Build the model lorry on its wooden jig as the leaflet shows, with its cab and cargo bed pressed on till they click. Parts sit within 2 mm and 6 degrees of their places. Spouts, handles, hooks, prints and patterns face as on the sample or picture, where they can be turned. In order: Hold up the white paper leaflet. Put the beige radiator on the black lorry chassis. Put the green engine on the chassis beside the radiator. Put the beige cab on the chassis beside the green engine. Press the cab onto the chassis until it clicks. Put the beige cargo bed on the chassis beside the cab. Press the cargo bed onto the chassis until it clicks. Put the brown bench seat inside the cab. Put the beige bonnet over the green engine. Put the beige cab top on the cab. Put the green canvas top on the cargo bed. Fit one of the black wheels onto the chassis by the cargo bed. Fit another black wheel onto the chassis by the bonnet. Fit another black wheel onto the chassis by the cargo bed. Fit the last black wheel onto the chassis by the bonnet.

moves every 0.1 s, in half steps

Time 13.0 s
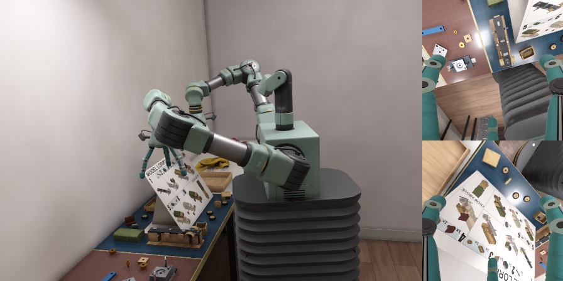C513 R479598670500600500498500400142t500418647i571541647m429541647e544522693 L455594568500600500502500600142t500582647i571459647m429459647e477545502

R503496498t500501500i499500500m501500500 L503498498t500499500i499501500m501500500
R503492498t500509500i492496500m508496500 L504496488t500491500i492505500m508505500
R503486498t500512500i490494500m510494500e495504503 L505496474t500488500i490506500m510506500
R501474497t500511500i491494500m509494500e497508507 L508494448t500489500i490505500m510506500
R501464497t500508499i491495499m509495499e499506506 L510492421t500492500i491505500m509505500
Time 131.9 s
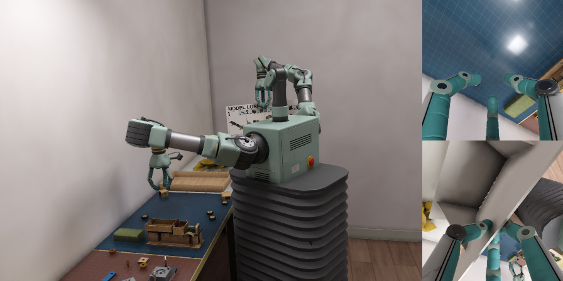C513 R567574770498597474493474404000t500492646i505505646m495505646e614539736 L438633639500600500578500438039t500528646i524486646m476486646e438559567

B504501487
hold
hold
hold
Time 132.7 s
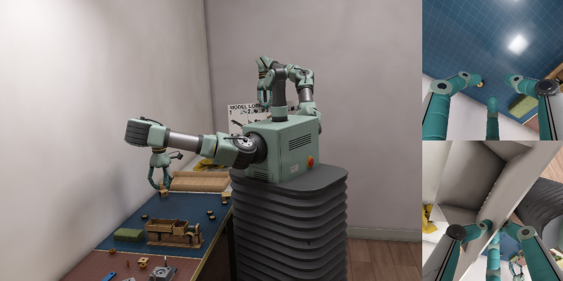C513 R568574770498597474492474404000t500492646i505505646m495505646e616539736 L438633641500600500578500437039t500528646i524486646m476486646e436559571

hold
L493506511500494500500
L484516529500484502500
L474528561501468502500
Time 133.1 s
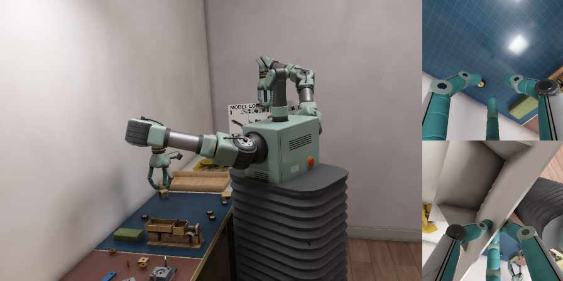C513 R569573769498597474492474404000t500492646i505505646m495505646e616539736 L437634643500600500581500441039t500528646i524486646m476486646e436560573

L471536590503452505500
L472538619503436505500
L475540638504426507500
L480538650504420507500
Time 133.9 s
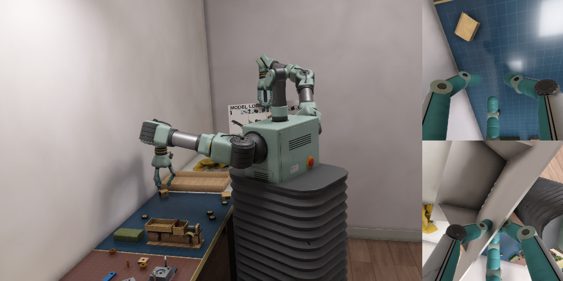C513 R569574770498597474492474404000t500492646i505505646m495505646e616539735 L430647687493600500598506517039t500528646i524486646m476486646e439569615

L497546642511422507500
L500548622509432506500
L502548598509444506500
L501544566505462503500
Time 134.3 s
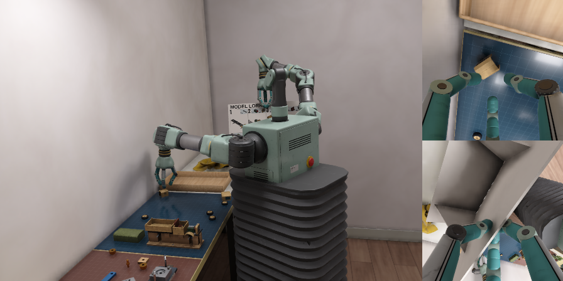C513 R569574770498597474492474404000t500492646i505505646m495505646e616539735 L429655707490600501586508551039t500528646i524486646m476486646e449579636

L500536539
L500522516504490501500
L501510504
hold
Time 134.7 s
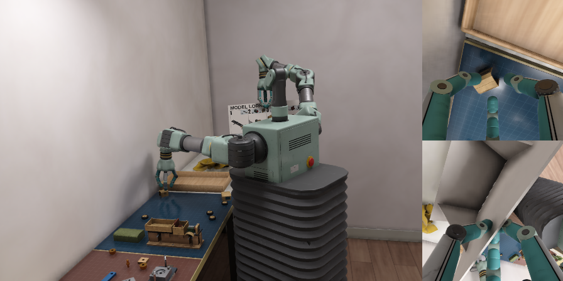C513 R569574770498597474492474404000t500492646i505505646m495505646e616539735 L429659711490599502582507557039t500528646i524486646m476486646e453584642

R499494496
hold
hold
L501508496
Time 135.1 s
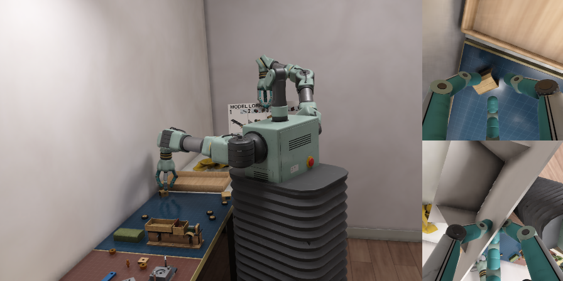C513 R569574770498597474492474404000t500492646i505505646m495505646e616539735 L429660711490599502582507557039t500528646i524486646m476486646e453584642

L499518496
L499526496
L499528496
L501524496
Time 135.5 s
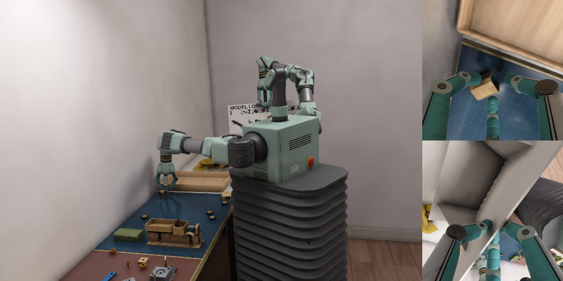C513 R568574770498597474492474404000t500492646i505505646m495505646e616539735 L429664711490599502582507557039t500528646i524486646m476486646e454587643

L503516497
L501508496
L501502494
hold
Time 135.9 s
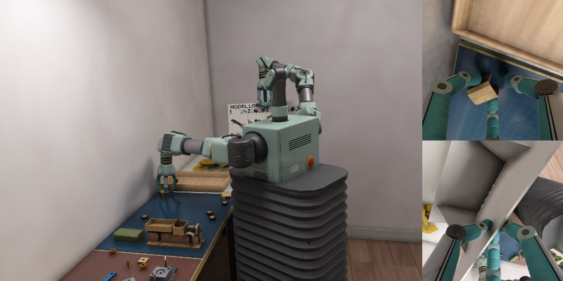C513 R568574770498597474492474404000t500492646i505505646m495505646e616539735 L429666711490599502582507557039t500528646i524486646m476486646e454589643

hold
hold
Li496502500m504502500
hold
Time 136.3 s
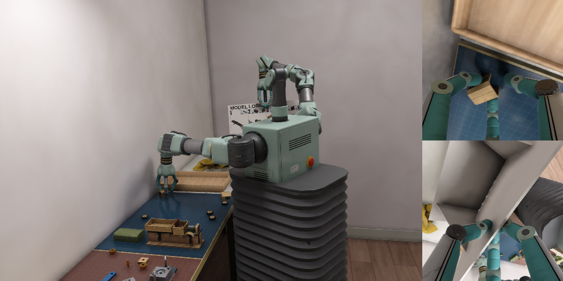C513 R568574770498597474492474404000t500492646i505505646m495505646e616539735 L429666711490599502582507557037t500528646i523487646m477487647e454589643

hold
Li496502500m505503500
Li496502501
Li496501501m505502500
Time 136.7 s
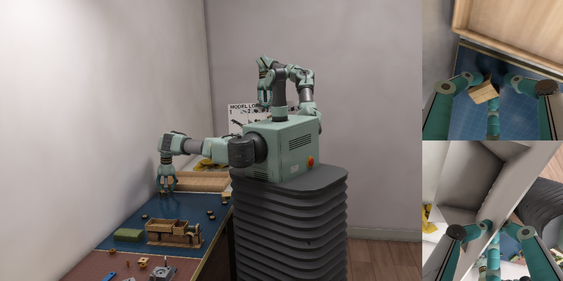C513 R569574770498597474492474404000t500492646i505505646m495505646e616539735 L429666711490599502582507557035t500528646i522488648m479489648e454588643

Li494501500m507502499
Li492501498m508501498
Li491500497m507499497
hold
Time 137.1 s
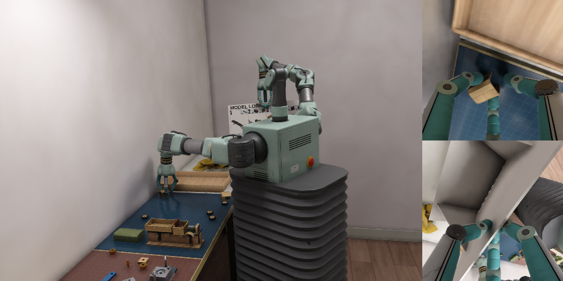C513 R569574770498597474492474404000t500492646i505505646m495505646e616539736 L429666711490599502582507557034t500528646i522488648m479489647e454588643

hold
hold
L503484495
L504466491
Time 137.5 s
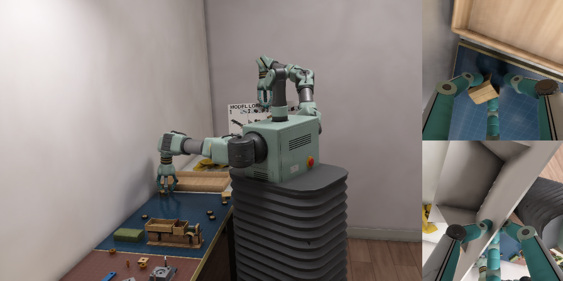C513 R568574770498597474492474404000t500492646i505505646m495505646e616539735 L429665711490599502582507557035t500528646i521488648m479488647e454588643

L507438487
L513416483
L518400478
L521394474
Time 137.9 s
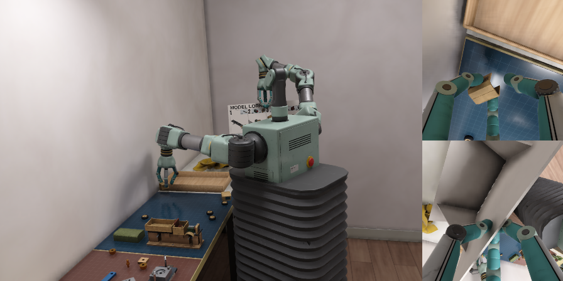C513 R568574770498597474492474404000t500492646i505505646m495505646e616539735 L431653709489599502582507557035t500528646i521488648m479488647e451580639

L521402474
L519414476
L515434481
L512452486
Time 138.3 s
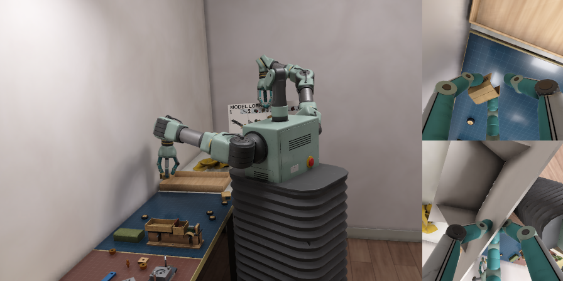C513 R569574770498597474492474404000t500492646i505505646m495505646e616539735 L434640706489599502582507557035t500528646i521488648m479488647e449570635

L509472490
hold
L501492494
hold
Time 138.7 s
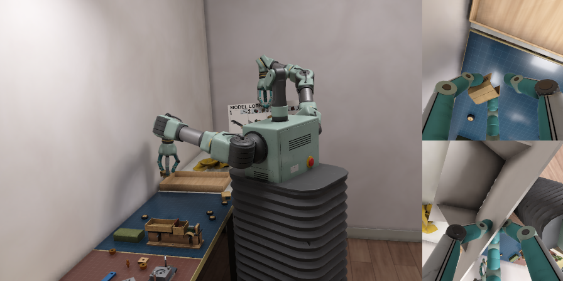C513 R568574770498597474492474404000t500492646i505505646m495505646e616539736 L434638705490599502582507557035t500528646i521488648m479488647e449568634

hold
hold
B500500501
B497499509
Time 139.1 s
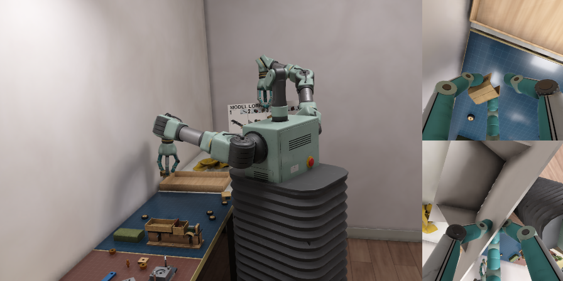C513 R568574770498597474492474404000t500492646i505505646m495505646e616539736 L434638705490599502582507557035t500528646i521488648m479488647e449568634

B491497523
B485496540
B481494553
B478493562
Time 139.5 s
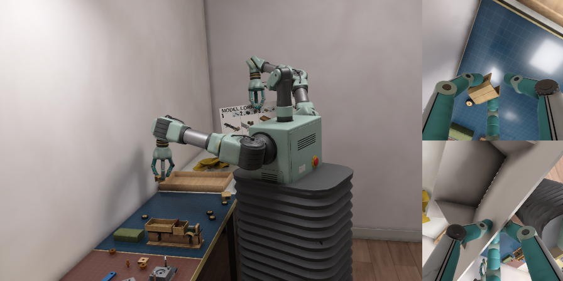C513 R554573765501597474505474403000t500492646i505505646m495505646e608539737 L430638684489599501574507567035t500528646i521488648m479488647e453567618

L502498494500500500500 B476492567
B476492568
B478492564
B481494555
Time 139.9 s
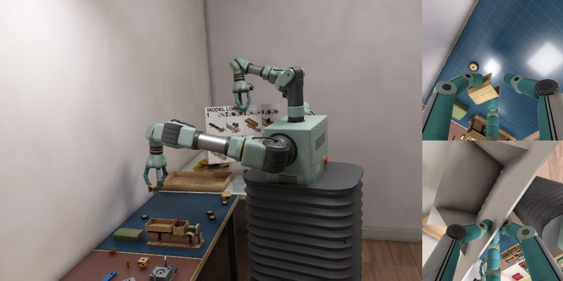C513 R534574755506597475524474406000t500492646i505505646m495505646e592539738 L429638650489599499559507580035t500528646i521488648m479488647e464568591

B485496542
B490497526
hold
hold
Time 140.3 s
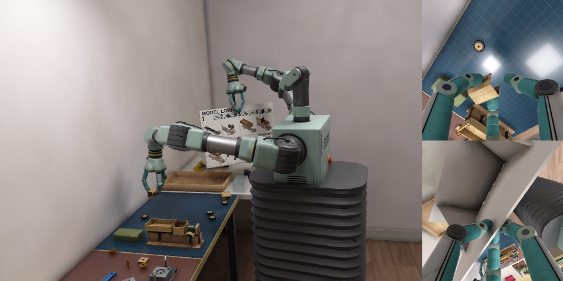C513 R529573751508597475530474408000t500492646i505505646m495505646e585539737 L430638639490599498554507584035t500528646i521488648m479488647e471568580

hold
hold
hold
hold
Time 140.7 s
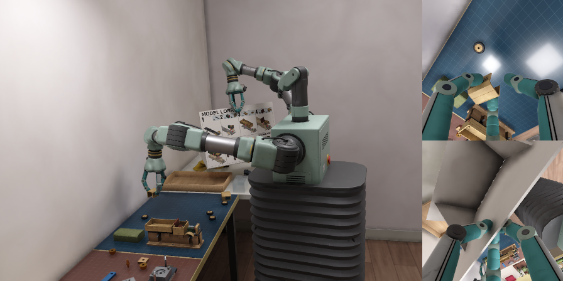C513 R528574751508597475530474408000t500492646i505505646m495505646e585539737 L429638640490599498554508584035t500528646i521488648m479488647e471568580

hold
hold
hold
L510498483500504500500
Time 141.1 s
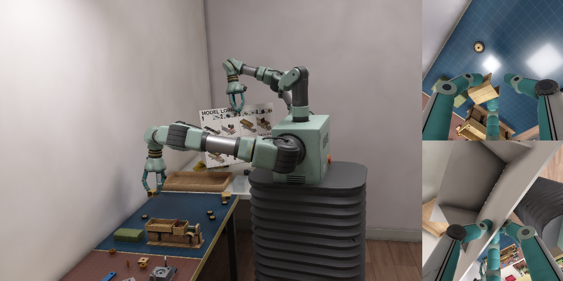C513 R528574751508597475530474408000t500492646i505505646m495505646e585539737 L430638640490599498554508584035t500528646i521488648m479488647e471568580

L522496464500512500500
L540492437500522497500
L555492417499532494500
L569490395498544493500
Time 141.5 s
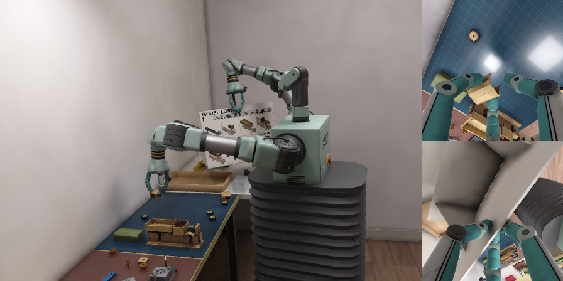C513 R528574751508597475530474408000t500492646i505505646m495505646e585539737 L436637631491600498564507576035t500528646i521488648m479488647e470565570

L580490380499554492500
L589490372500562490500
L594488368501566488500
R502492497 L596490369501570488500
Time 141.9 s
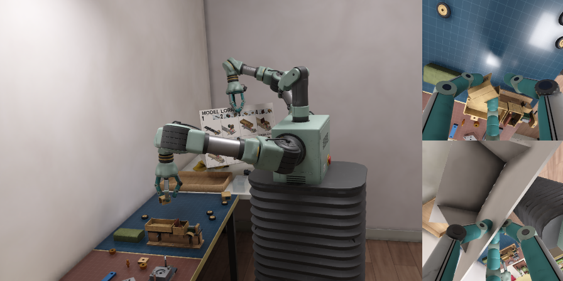C513 R528574751508597475530474408000t500492646i505505646m495505646e585539737 L449636611495600501586504551035t500528646i521488648m479488647e471562547

L596492369501572488500
L595496371503574490500
L592500371503576490500
L587506378506574489500
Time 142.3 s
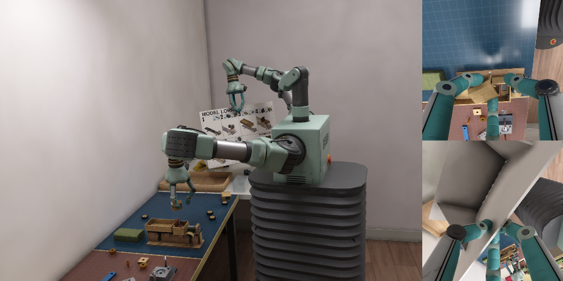C513 R529573751508597475530474408000t500492646i505505646m495505646e585539737 L463636592501600503599499514035t500528646i521488648m479488647e478561525

L580514387506572489500
L567522408507562490500
L554528425506552492500
L536530449504536495500
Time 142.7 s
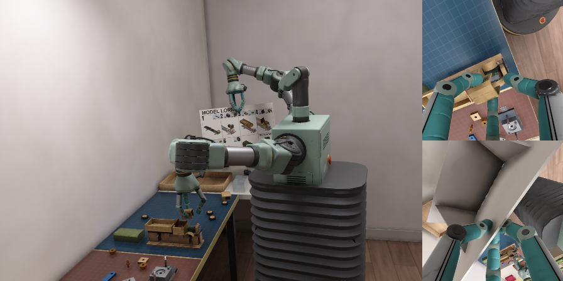C513 R529573751508597475530474408000t500492646i505505646m495505646e585539737 L474639577507600506598494480035t500528646i521488648m479488647e486566508

L521528468
L509520484
hold
L502504497
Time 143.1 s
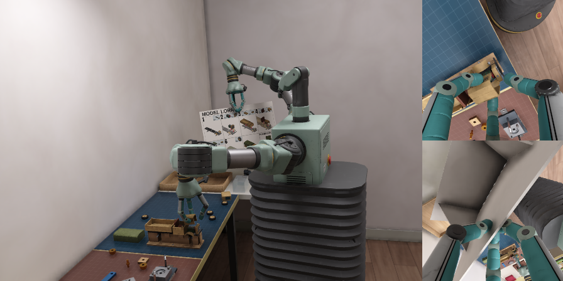C513 R528573751508597475530474408000t500492646i505505646m495505646e585539737 L475643575508600505596494474035t500528646i521488648m479488647e488568505

hold
hold
hold
hold
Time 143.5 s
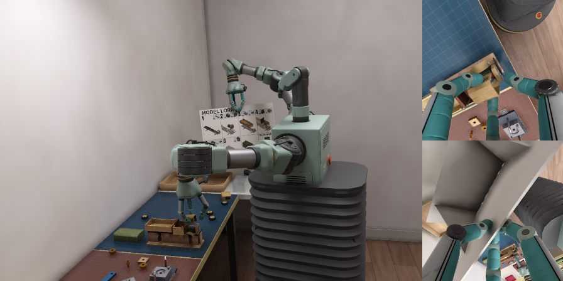C513 R528573751508597475530474408000t500492646i505505646m495505646e585539737 L475643575508600505596494475035t500528646i521488648m479488647e488569505

hold
hold
L500498500
hold
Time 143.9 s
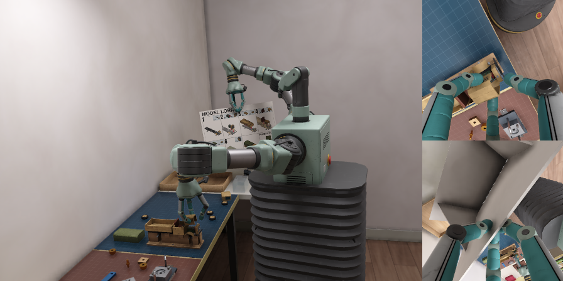C513 R528573751508597475530474408000t500492646i505505646m495505646e585539737 L475643575508600505597494475035t500528646i521488648m479488647e488569505

hold
hold
hold
L502498497503502500500
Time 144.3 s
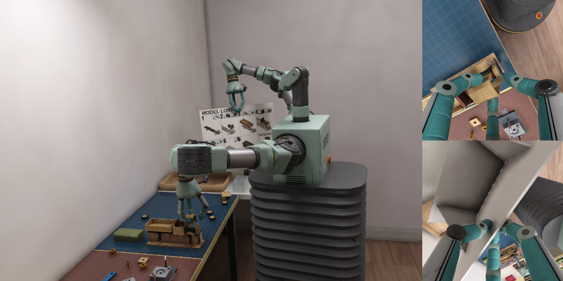C513 R528573751508597475530474408000t500492646i505505646m495505646e585539737 L475643575508600505597494475035t500528646i521488648m479488647e488568505

L504500495504504498500
L504506495
L502510497
L501510498
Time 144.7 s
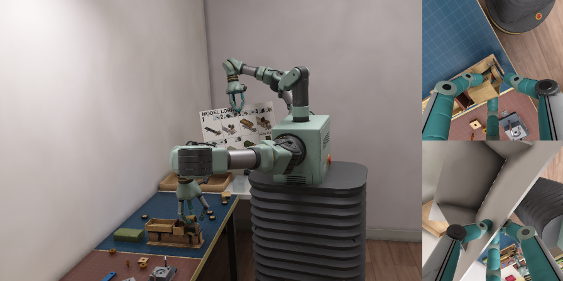C513 R528573751508597475530474408000t500492646i505505646m495505646e585539737 L475644575509599507596493473035t500528646i521488648m479488647e488569504

L498508499502500504500
L502508497503500512500
L508510496506500522500
L509514494506500522500
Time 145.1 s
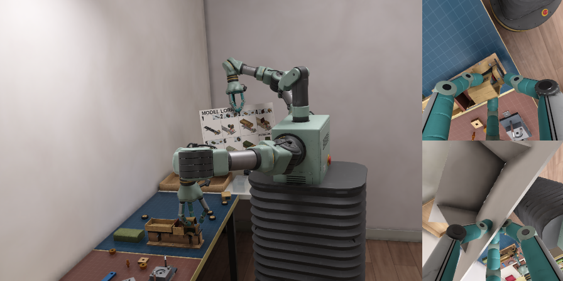C513 R528573751508597475530474408000t500492646i505505646m495505646e585539737 L476646575502600508596500473035t500528646i521488648m479488647e489571503

L508516496506500519500
L507516498
L507516498
L504516498
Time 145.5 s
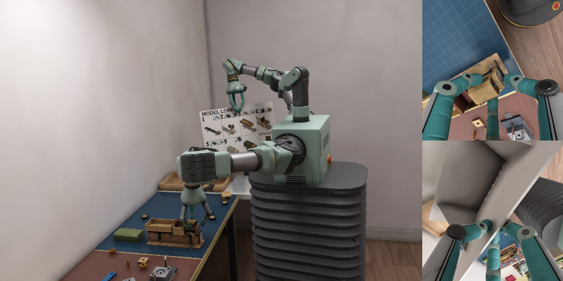C513 R528573751508597475530474408000t500492646i505505646m495505646e585539737 L476649575496599510596507473035t500528646i521488648m479488647e490573501

L502516497
L501514498
L501512498
L501512498
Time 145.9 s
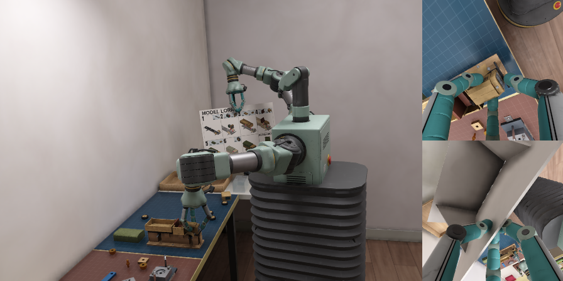C513 R528573751508597475530474408000t500492646i505505646m495505646e585539737 L476651575496599510596507473035t500528646i521488648m479488647e490574501

L501512498
hold
L502506497
Li498502498m503501499
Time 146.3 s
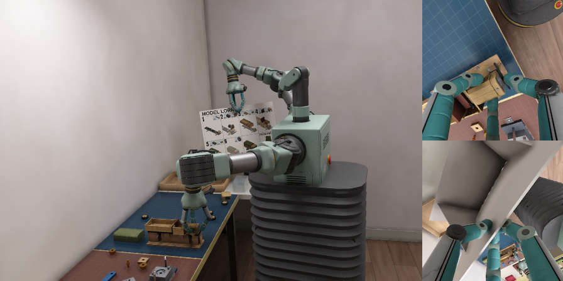C513 R528573751508597475530474408000t500492646i505505646m495505646e585539737 L476652575495599510596507473035t500528646i521488648m479488647e489574502

Lm504502499
Lm506502498
Li495502498m507502498
Lt500504500i503498499m497497499
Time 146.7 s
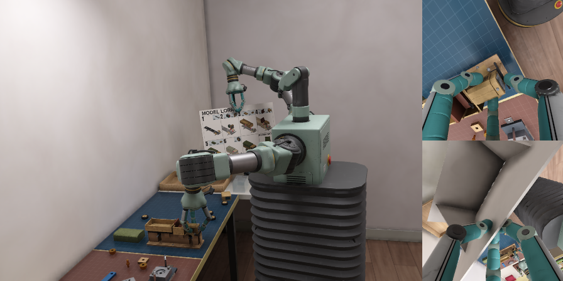C513 R528573751508597475530474408000t500492646i505505646m495505646e585539737 L476653575495599510596507473035t500528646i523488647m479489646e489575502

Lm497497499
Li503497499
Li504497500m495497500
Li503498501m495498501
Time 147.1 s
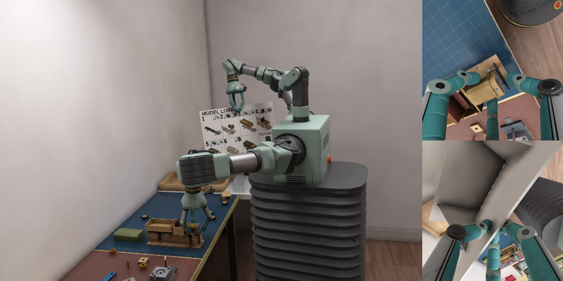C513 R528573751508597475530474408000t500492646i505505646m495505646e585539737 L476653575496599510596507473044t500532646i527485646m476485645e489575502

Li501500501m494498501
Lm494499502
Lm494499502
hold
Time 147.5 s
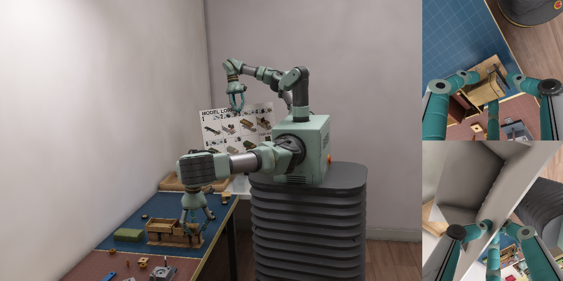C513 R529573751508597475530474408000t500492646i505505646m495505646e585539737 L476653575496599510596507473047t500532646i527485647m471485647e489575502

hold
L502482497t500509501i509494500m494494500e500486503
L505466504t500515500i516489499m487489499
L512454531500496500500t500513500i513492499m486489498
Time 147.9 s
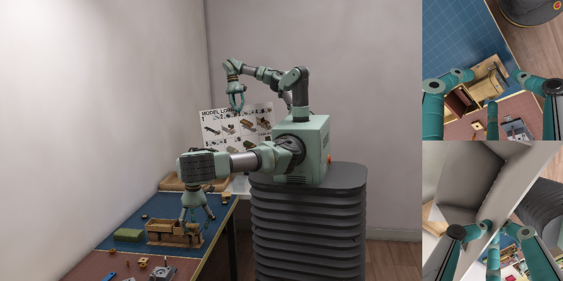C513 R528573751508597475530474408000t500492646i505505646m495505646e585539737 L476650575496599510596507473069t500542647i537479647m463478647e490573502

L522452564498492499500i507496500m493495500
L533462602497486498500i501499500m499500500
L541474631497486498500
L546488648497484498500
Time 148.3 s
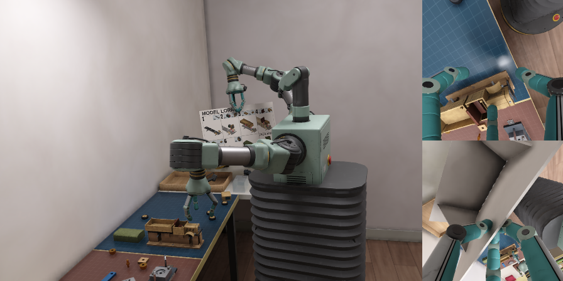C513 R528573751508597475530474408000t500492646i505505646m495505646e585539737 L481644591496600508598506479078t500546646i541476647m459476646e481567515

L549496655498486496500
L552500657498486496500e441492688
L553504655500486497500e458498691
L553508655500486497500
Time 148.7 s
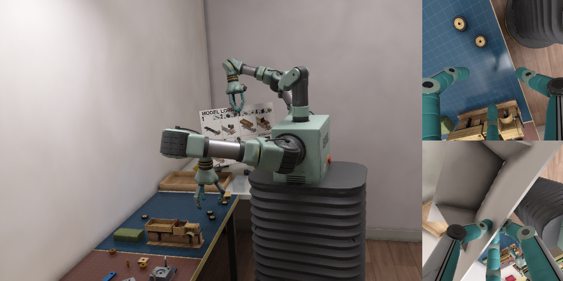C513 R528573751508597475530474408000t500492646i505505646m495505646e585539737 L488645616497600506599504487077t500546646i540476647m459476646e471565544

L553510655498486499500
L553512655498486499500
L552514654498486499500
L552518654500486497500
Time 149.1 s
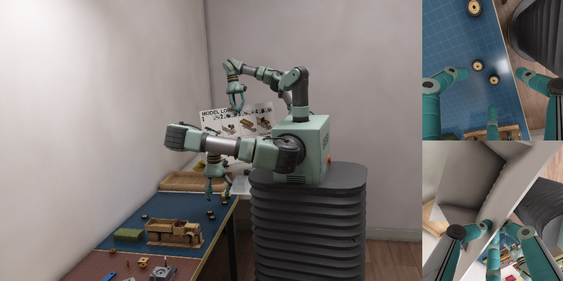C513 R528573751508597475530474408000t500492646i505505646m495505646e585539737 L496647641498600504600503495077t500546646i540476647m459476646e470567574

L552520654500486497500
L552522654500486497500
L551526651498488499500
L550528643498488499500
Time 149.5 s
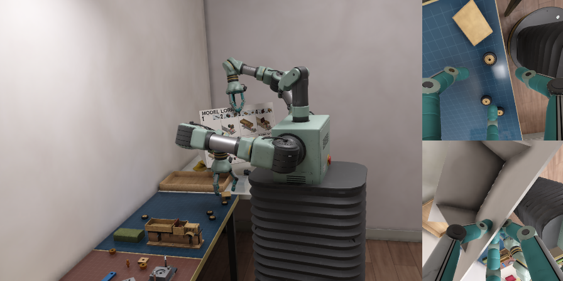C513 R528573751508597475530474408000t500492646i505505646m495505646e585539737 L504651665499600502600501502077t500546646i540476647m459476646e476571599

L547532631498488499500
R502494494 L540532610498488499500
L531534588498488499500
L523532560
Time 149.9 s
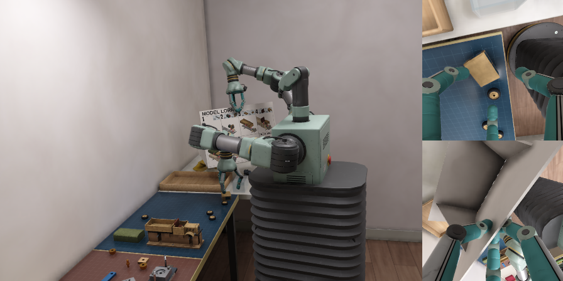C513 R529573751508597475530474408000t500492646i505505646m495505646e585539737 L510657683500600500600500509077t500546646i540476647m459476646e487577617

L514528535
L506518515
hold
L503502500
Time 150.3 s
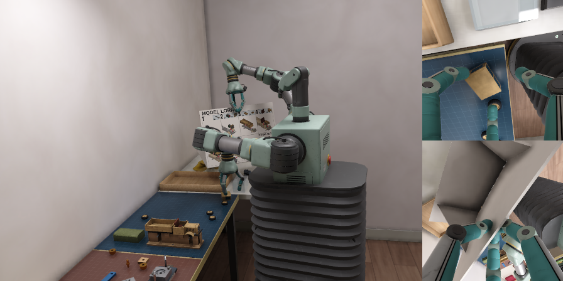C513 R528573751508597475530474408000t500492646i505505646m495505646e585539737 L511660686500600500600500510077t500546646i540476647m459476646e490581622

hold
L502498497
L502498497500498500500
hold
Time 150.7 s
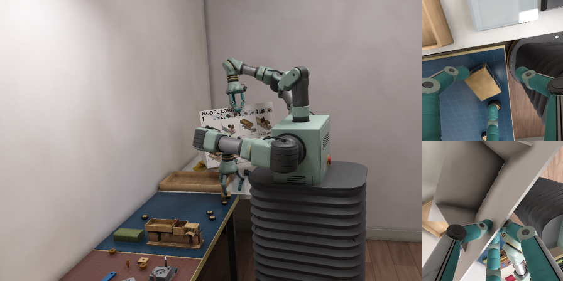C513 R528573751508597475530474408000t500492646i505505646m495505646e585539737 L511660687500600500599500510077t500546646i540476647m459476646e490581622

L501496496
hold
hold
hold
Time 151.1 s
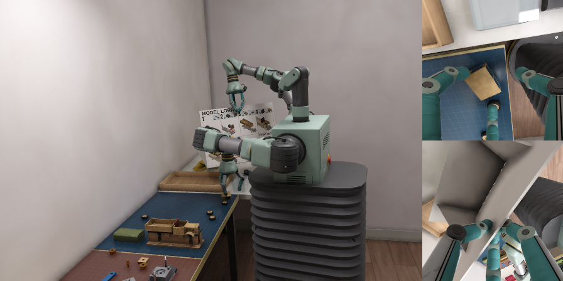C513 R528573751508597475530474408000t500492646i505505646m495505646e585539737 L511660687500600500599500511077t500546646i540476647m459476646e490581622

L501494496
hold
hold
hold
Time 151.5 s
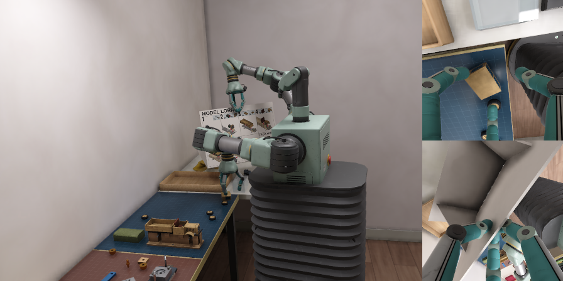C513 R528573751508597475530474408000t500492646i505505646m495505646e585539737 L511660686500600500599500511077t500546646i540476647m459476646e490581622

hold
L501510496
L501520496
L501530496
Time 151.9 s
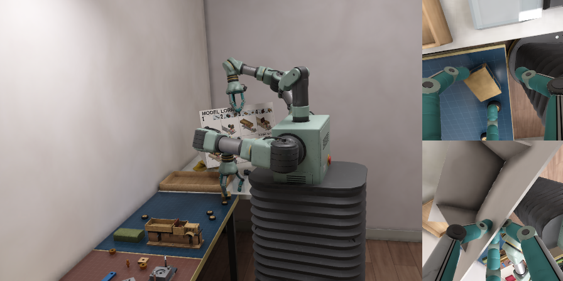C513 R528573751508597475530474408000t500492646i505505646m495505646e585539737 L511662686500600500599500511077t500546646i540476647m459476646e490582622

L502530497
L502526497
L502518497
hold
